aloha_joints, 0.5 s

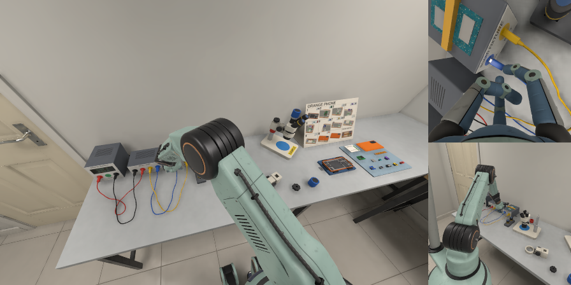R joints -31 45 85 -45 25 -111, 577 299 828, 44 0 -90, -90 1 -44, 23, tips 0 28 102, 13 8 146, -13 8 147. Torso joints 247. Base. Camera 54 192 1498, 70 -16 -70, -22 -98 0
[-0.543, 0.788, 1.484, -0.783, 0.444, -1.943, 0.16, 0.000, 0.028, 0.102, 0.013, 0.008, 0.146, -0.013, 0.008, 0.147, 0.247, 0.000, 0.000, 0.000]

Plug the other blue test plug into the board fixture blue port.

[-0.566, 0.745, 1.597, -1.067, 0.393, -1.650, 0.16, 0.000, 0.028, 0.101, 0.014, 0.008, 0.147, -0.013, 0.008, 0.147, 0.247, 0.000, 0.000, 0.000]
